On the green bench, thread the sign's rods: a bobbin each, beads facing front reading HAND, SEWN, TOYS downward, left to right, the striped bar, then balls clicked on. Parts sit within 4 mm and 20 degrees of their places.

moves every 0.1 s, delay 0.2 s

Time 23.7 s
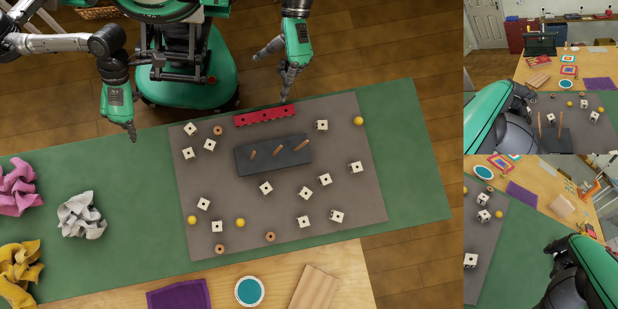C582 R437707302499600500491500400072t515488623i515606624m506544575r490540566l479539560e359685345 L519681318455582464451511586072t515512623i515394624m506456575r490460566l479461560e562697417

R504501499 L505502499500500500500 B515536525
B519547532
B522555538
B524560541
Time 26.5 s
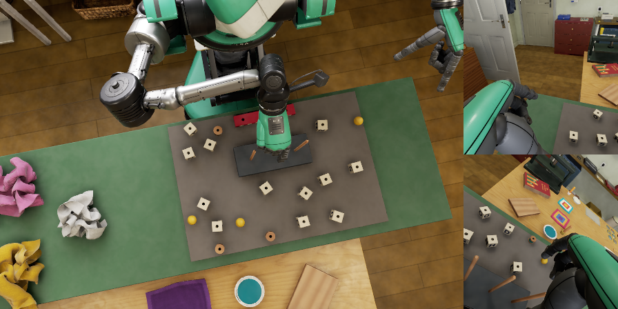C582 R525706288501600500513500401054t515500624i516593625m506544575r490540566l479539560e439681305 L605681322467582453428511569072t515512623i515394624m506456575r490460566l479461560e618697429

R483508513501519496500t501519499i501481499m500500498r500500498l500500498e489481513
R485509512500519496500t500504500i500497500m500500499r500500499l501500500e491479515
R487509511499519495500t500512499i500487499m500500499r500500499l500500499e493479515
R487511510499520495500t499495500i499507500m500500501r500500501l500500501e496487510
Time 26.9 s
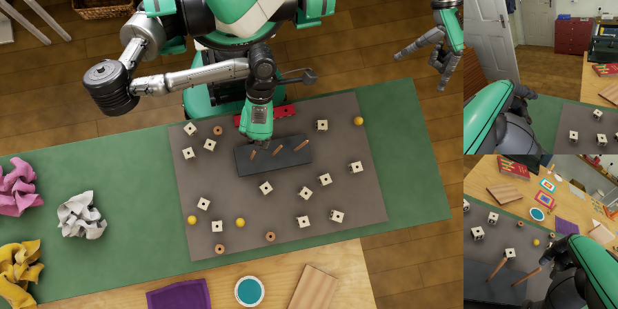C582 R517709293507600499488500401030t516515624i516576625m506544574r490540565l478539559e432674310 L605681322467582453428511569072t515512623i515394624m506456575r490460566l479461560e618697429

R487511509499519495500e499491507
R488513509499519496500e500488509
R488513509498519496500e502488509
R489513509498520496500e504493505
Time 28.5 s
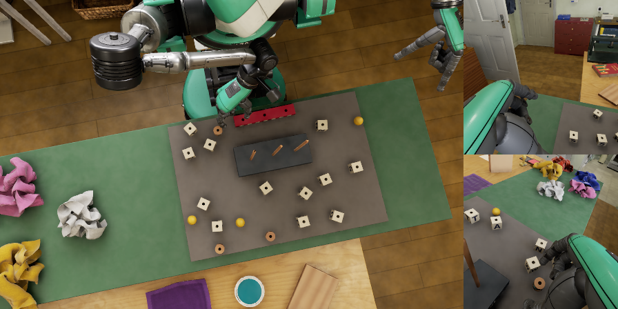C582 R499731306512594467407500464036t515512624i515582625m506544574r490540566l478539559e439660319 L605681322467582453428511569072t515512623i515394624m506456575r490460566l479461560e618697429

R492516508496519500500e516501498
R492517508496519500500
R493515507496519500500
R493516507495519500500
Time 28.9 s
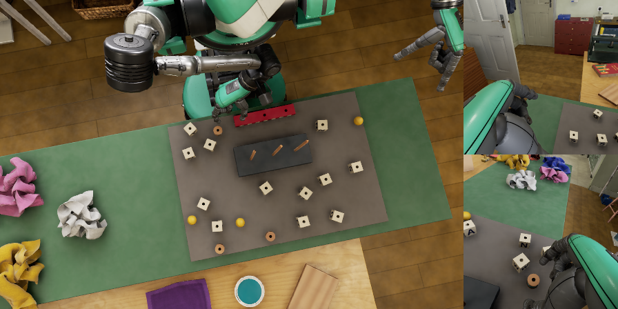C582 R496738309503591459400500491036t515512624i515582625m506544574r490540566l478539559e445660318 L605681322467582453428511569072t515512623i515394624m506456575r490460566l479461560e618697429

R492519507495519500500
R491521507496518500500e513511492
R491524507497516501500e511514489
R491525506498512501500
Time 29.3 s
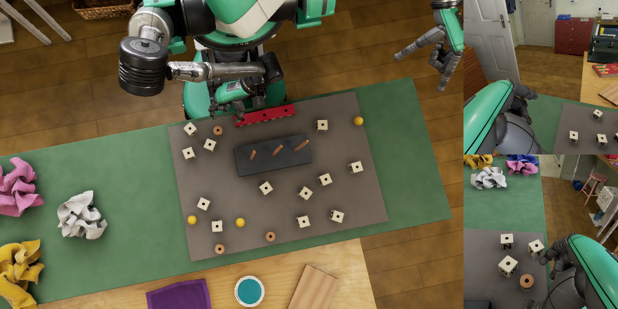C582 R492745311492588453402500518036t515512624i515582625m506544574r490540566l478539559e452662317 L605681322467582453428511569072t515512623i515394624m506456575r490460566l479461560e618697429

R493523503499507500500
R495517501
R497510500
R499504500500500500500
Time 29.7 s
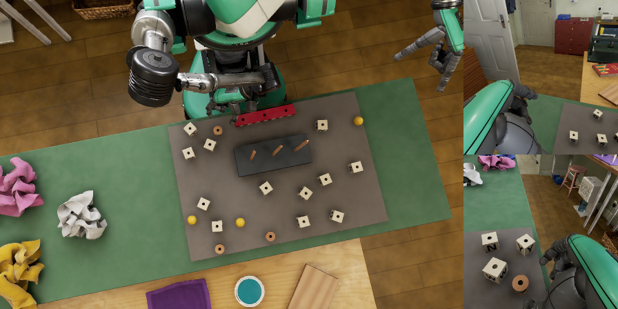C582 R489754313484587453405500532036t515512624i515582625m506544574r490540566l478539559e456667313 L605681322467582453428511569072t515512623i515394624m506456575r490460566l479461560e618697429

R500500500
hold
hold
hold
R499503496t500504500i500497500
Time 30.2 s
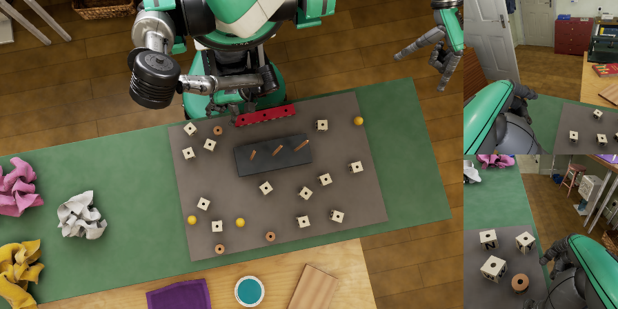C582 R488756313484587453405500532036t515512624i515582625m506544574r490540566l478539559e456668312 L605681322467582453428511569072t515512623i515394624m506456575r490460566l479461560e618697429

R497507493t500506500i500495500
R496512489t500506500i500495500
R496515488t500504500i500495500
R496516489t500503500i500496500
R497514492t500503500i500496500
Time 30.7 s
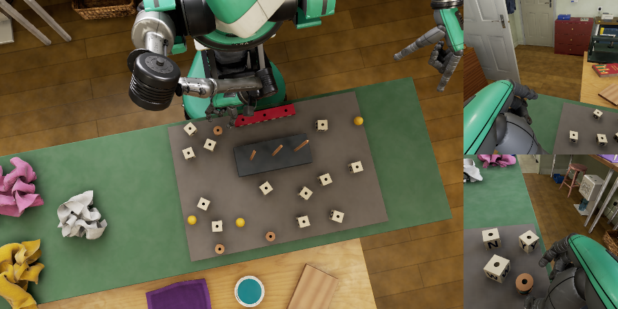C582 R487759311484587453405500532029t515517624i515578625m506544574r490540566l478539559e456670311 L605681322467582453428511569072t515512623i515394624m506456575r490460566l479461560e618697429

R498509495t500503500i500496500
R499505497t500504500i500496500
R499502498t500504500i500496500
Rt500504500i500496500
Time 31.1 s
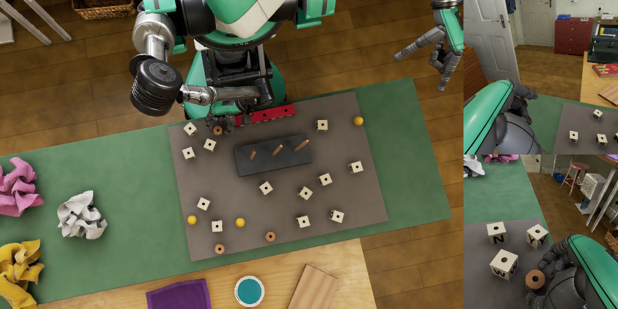C582 R486764307484587453405500532023t515521624i515573625m506544574r490540566l478539559e456673309 L605681322467582453428511569072t515512623i515394624m506456575r490460566l479461560e618697429

Rt500504500i500496500
Rt500504500i500496500
Rt500504500i500496500
Rt500499500i499500500
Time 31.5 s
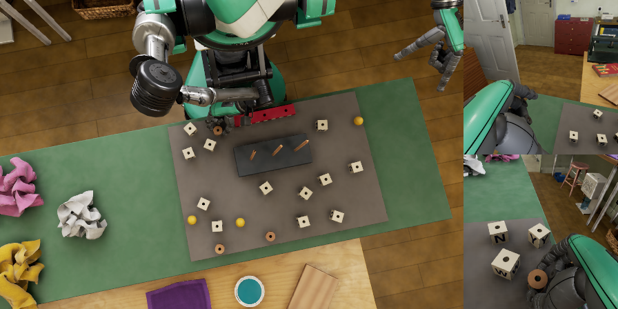C582 R486765306484587453405500532017t515525624i515569625m506544574r490540566l478539559e456673309 L605681322467582453428511569072t515512623i515394624m506456575r490460566l479461560e618697429

Rt500504499i500496499m500500499r500500499
Rt501508498i501492498m500500497r500500497l501501498
Rt501511497i502489497
R501496500m500500497r500500497l501500497 L498501498t500495501i500505501
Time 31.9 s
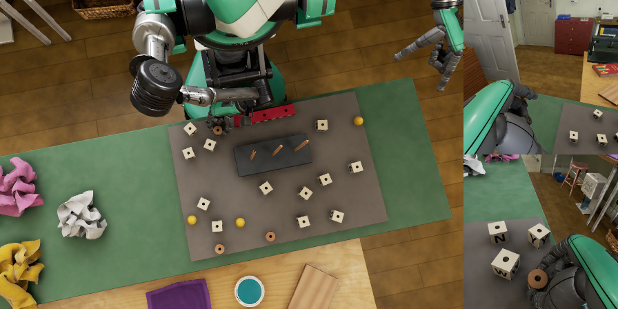C582 R486765306484587453405500532014t515526624i515567625m506544574r490540566l478539559e456673309 L605681322467582453428511569072t515512623i515394624m506456575r490460566l479461560e618697429

R501490500t501511497m500500497r500500497l500500498 L495505493t500489502i500511502
R504481499500499500500m500500497l500500498 L490510486500501500500t500489501i500512501
R508472498500498500500m500500497r500500497l500500498 L485515479t500487500i500513500
R515466496499495501500m500500497l501501498 L479520472500503500500t500490500i500511500
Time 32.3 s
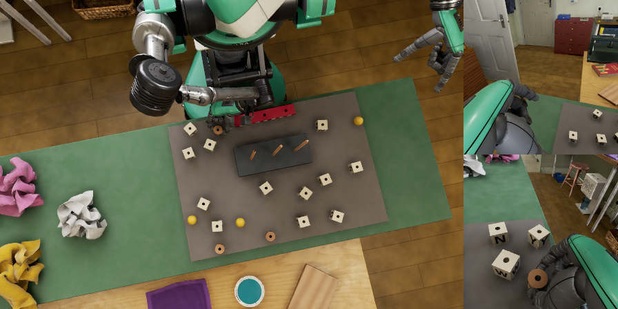C582 R486763306484587453405500532012t515528624i516566625m506544570r490540562l479539556e456672309 L605682321467582453428511569063t515507624i515400625m506456575r490460566l479461560e619697428

R523463493499489501500m500500497r500500497l500501498 L476524465501505500500t500489500i500505500
R529463491500484500500e506484513 L474527462501507500500t500495500i500505500
R531463491500482500500t501510498m500500497r499501498l500500498 L474528460501508501500t500496500i500504500
R531463491500481500500 L473527460501510500500t500500499i500502500
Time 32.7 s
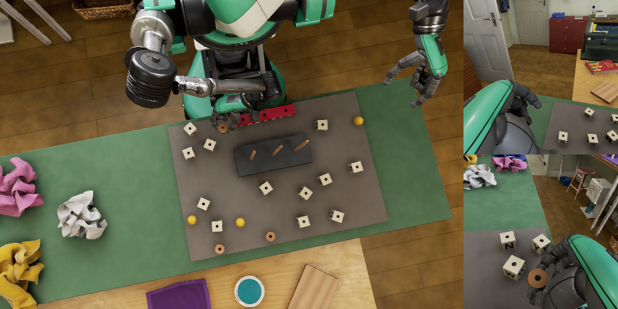C582 R492751305487586451403500525012t515528624i516566625m506544566r491540559l479540554e455667313 L597689310466582455431511572042t515493625i515414625m506456575r490460566l479461560e623697419

R531464491499481500500 L473527460502511500500t500495500i500506500m500500498r500500498l500500499
R530464490499481500500m500501499r500501499l500501499 L473527460502511500500t500501500i499500500m500500499r500500499e501539438
R530464490499481500500 L472527460501510500500t500496500i500505500e494529448
R529464491500482500500 L473526461501510500500t500501500i500498500m500500501r500500501
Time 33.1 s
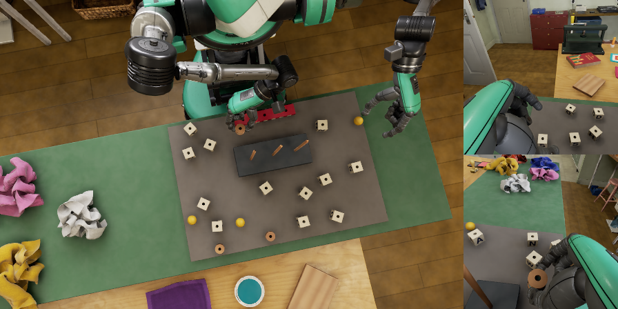C582 R504738302499587450400500502012t515528624i516566625m506544564r490541557l479540552e456662317 L587699296461583461440509579037t515489624i516418625m506456575r490460566l479461560e629711393

R529465492500483500500r500501499 L473527461501511500500
R527468492499485500500 L473528460501511500500t500501500
R524472492499489500500 L473527459501511500500
R519478494500494500500 L473527460502510499500
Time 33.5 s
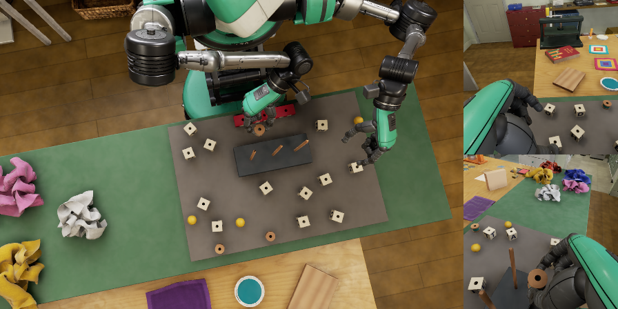C582 R518721297512587452403500474013t515528624i516566625m506545563r490542556l478541551e457658320 L575712278455584471454506589035t515488624i515419625m506456574r490460566l478461559e626722373

R514484496500497499500 L473527460501510499500
R508490498 L473527460501510499500
L473527460501511500500
L474527460501511500500
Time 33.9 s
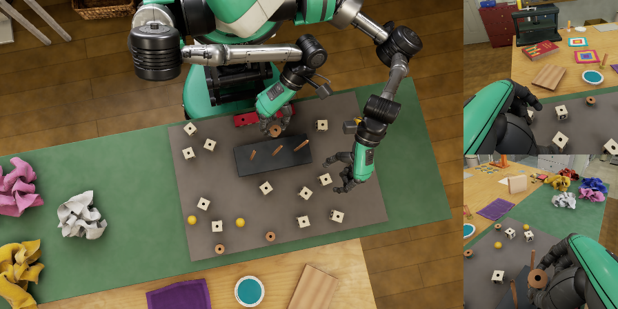C582 R526713295517587454407499464013t515528624i516566625m506545563r490542556l478541551e460657322 L565722264452585479467504594035t515488624i515418625m506456574r490460566l478461559e618728358

R500500500 L474527459501510499500
L474527459501509499500
L473527459501509499500
L474527461500508500500
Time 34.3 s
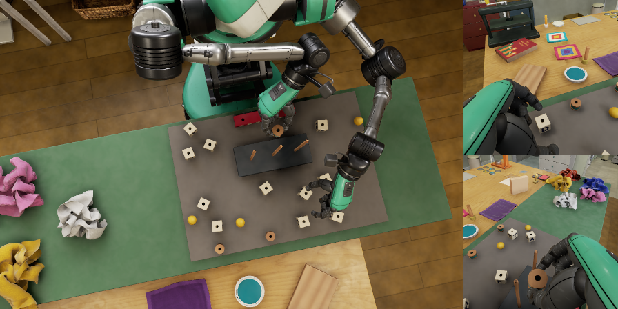C582 R527711295518587453407500464013t515528624i516566625m506545563r490542556l478541551e460657323 L552735247450586490484501599035t515488624i515418625m506456574r490460566l478461559e607731345

L475527462500506500500
L479525467499504500500
L482523473
L487519480499500500500
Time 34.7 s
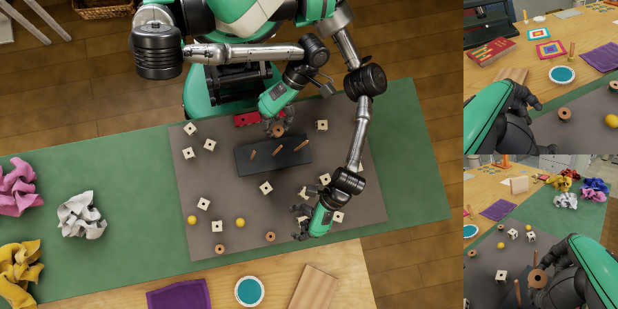C582 R527711295518587453407500464013t515528624i516566625m506545563r490542556l478541551e460657323 L541747231450586498496499600035t515488624i515418625m506456574r490460566l478461559e593731333

L492515487
L497509493
hold
hold
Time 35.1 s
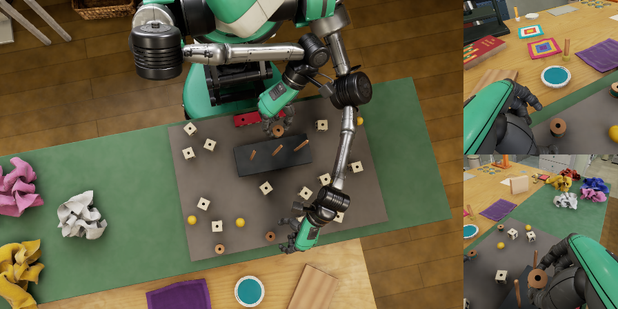C582 R527711295518587453407500464013t515528624i516566625m506545563r490542556l478541551e460657323 L535755223450587500498499600035t515488624i515418625m506456574r490460566l478461559e583730327

hold
hold
hold
hold
hold
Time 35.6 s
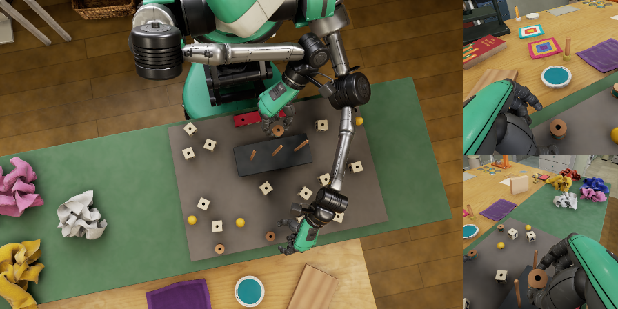C582 R527711295518587453407500464013t515528624i516566625m506545563r490542556l478541551e460657323 L535756222450587499498500600035t515488624i515418625m506456574r490460566l478461559e583731327

R501501496 L498504499t500495500i500505500
R503503491 L495509498
R505504485501500501500 L491515498t500495500i500505500
R507504481 L489518498t500496500i500505500
R506504483501500500500 L490518499t500496500i500505500
R505504488 L491514499t500496500i500505500
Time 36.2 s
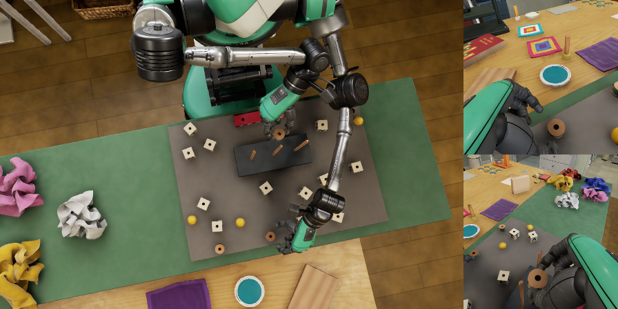C582 R528712291518587454407500464013t515528624i516566625m506545563r490542556l478541551e461658322 L533759222450587499497500600029t515483624i515423625m506456574r490460566l478461559e581732327

R502503494 L494509500t500496500i500505500
R501504498 L496506500t500496500i500505500
R500505500 L499503501t500496500i500505500
R500506500 Lt500496500i500505500
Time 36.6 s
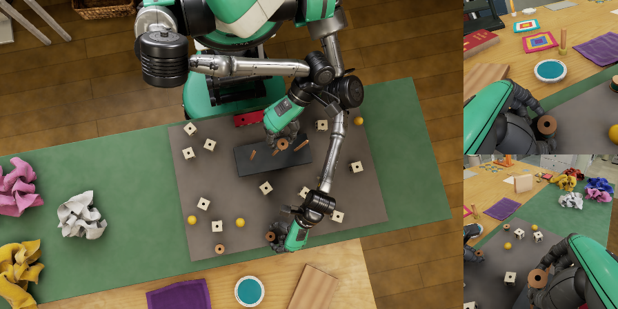C582 R530714286518587455407500464013t515528624i516566625m506545563r490542556l478541551e463660320 L529766221450587499498500600021t515479624i516429626m506456574r490460566l478461559e579734327

R500507500e501500501 Lt500496500i500505500
R500508501 Lt500495500i500506500
R500510501 Lt500498499i500503499
R500515500 Lt500494498i501507497m500500498r500500498l501500499
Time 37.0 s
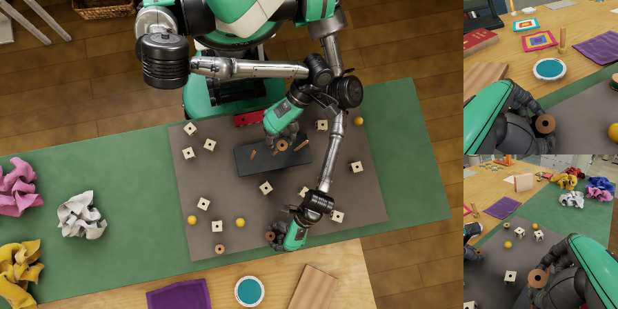C582 R531716286518587455407500464013t515528624i516566625m506545563r490542556l478541551e464661320 L529766221450587499497500600015t516475625i516434626m506456574r490460566l478461559e579734327

R500523500 Lt500489497i501511496m500500497r500500497l501500497
R500529500 Lt500488497m500500497
R500536500 Lm500500497r500500497l501500497
R500541500 Lm500500497r500500497
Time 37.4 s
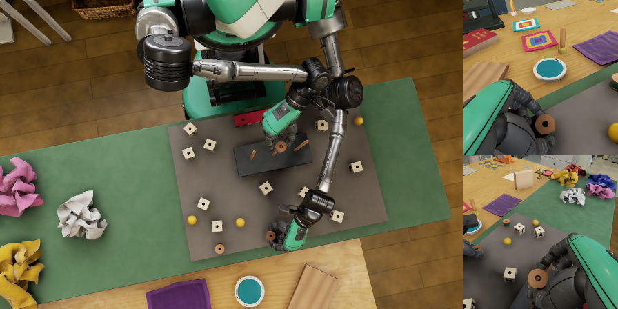C582 R531723286518587455407500464013t515528624i516566625m506545563r490542556l478541551e465663319 L529766221450587499497500600013t515475624i516436625m506456573r490460564l479461558e579734327

R499542500501500500500e507523485 Lt501489498m500500497l500500498
R499540500e506527483 Lm500500497r500500497l500500498
R499536499e503530482
R500532499e503528485 Lm500500497r500499497l500499498
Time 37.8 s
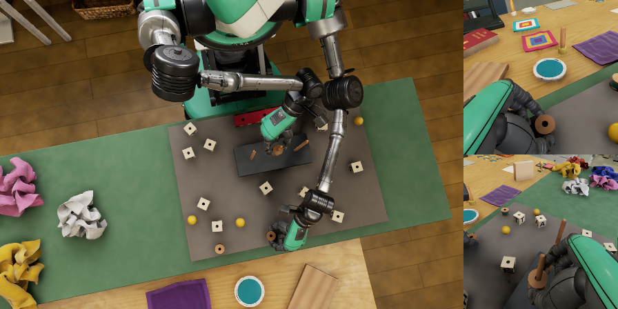C582 R531738286518587455407500464013t515528624i516566625m506545563r490542556l478541551e468669314 L529766221450587499497500600013t515474624i515436625m506456569r490460561l479461555e579734327

R499528500e501526487
R499524500e501524489 Lm500500497l500499498
R499520499e502522491 Lr500499499l500499499
R500515499e501517494
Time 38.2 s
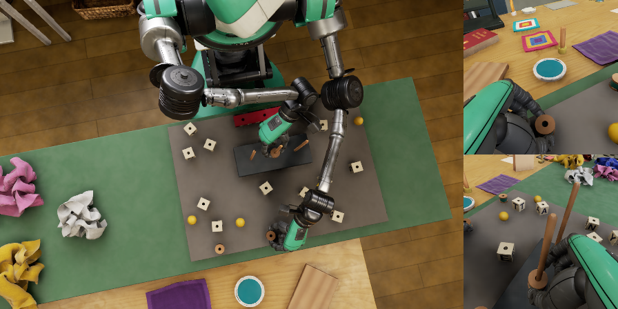C582 R530752286518588455407500464013t515528624i516566625m506545563r490542556l478541551e469680308 L529766221450587499497500600013t515474624i515436625m506456566r490460558l479460552e579734327

R499511500t503511497e501512496 Lm500499499r500499499l500499499
R500506499e500506498
R499505500
Lr499499499
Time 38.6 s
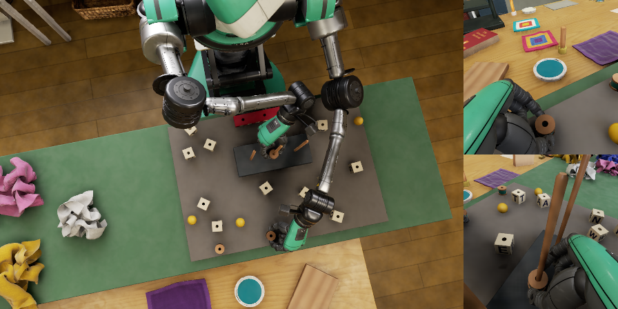C582 R531758286518588455407500463013t515527624i516566625m506545563r490542556l478541551e469687305 L529766221450587499497500600013t515474624i515436625m506456564r490459557l478459551e579734327

hold
hold
R500501499t500508498i500493498 L500493500
R500502499t500503500i500498500 L501485502
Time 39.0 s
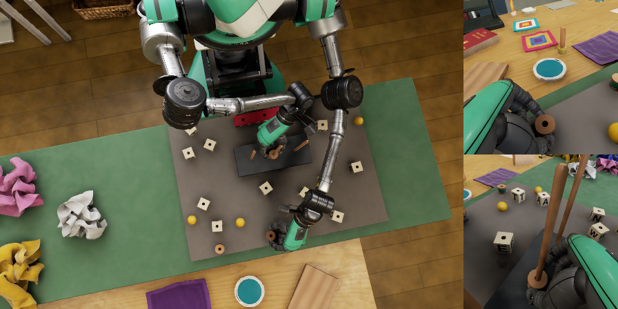C582 R530759286518588455407500464013t517527624i516565625m506545563r490542556l478541551e469688305 L529766221450587499497500600013t515474624i515436625m506455563r490458556l478458551e579734327

Rt500499500i500501500 L503476507
Rt500499500 L505470514e516498505
Rt500499500i500502500 L509463522e523499509
Rt500498500i500503500 L512460530500500500500
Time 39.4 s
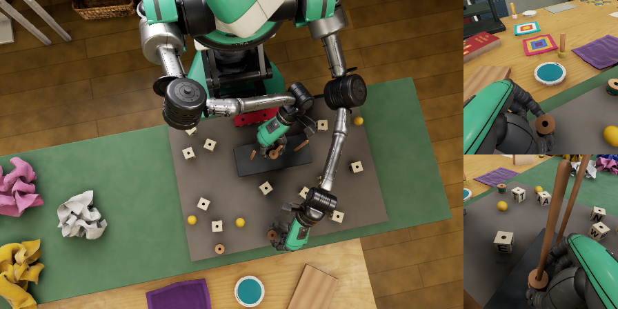C582 R530760286518588455407500464015t516526624i516566625m506545563r490542556l478541551e469689305 L529761222450587499497500600013t515474624i515436625m506455563r490458556l478458551e581733327

Rt500494500i500506500m500500502r500499501l500499501 L515461535500499500500
R500498501t500488500i500512501m500499506r500497503l500499504 L517463538
R498496505t499489500i499511501m500498507r500498506l500499503 L517466540501499500500
R494493509m500499507l501499506 L517468541501499500500
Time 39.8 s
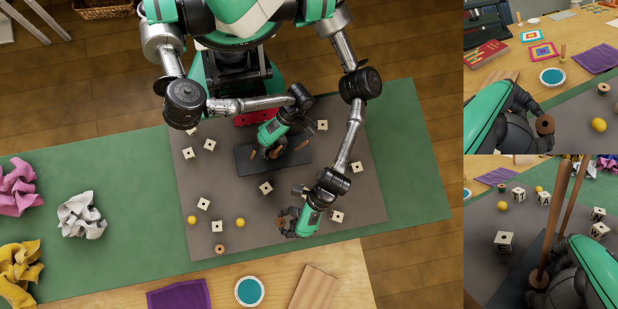C582 R530760286518588455407500464022t516521624i516571625m506545564r490542557l478541552e469689305 L535744235450587497496501600013t515474624i515436625m506455563r490458556l478458551e592732332

R486490514i500503500m500500505r500500503e492487501 L517470542501499500500
R477488517500499500500m500500504r500500502l501499504e485477505 L518470543501499500500
R465489514500497500500m500500502r500500502e472474504 L519471544501499500500
R454491508500494500500m500500501r500500502e455479501 L519472545501499500500
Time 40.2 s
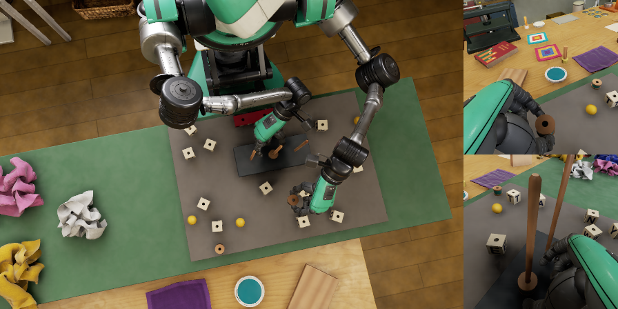C582 R527757290518588455407500463035t515512624i515581626m506543572r490540562l479539558e467686305 L542732251450587496494501600013t515474624i515436625m506455563r490458556l478458551e604730340

R447495499500489501500r500500502 L519476545501498500500
R446496491500485501500r500500502 L519477545
R449497485500482500500 L519479545501499500500
R454498482500481500500 L518482544
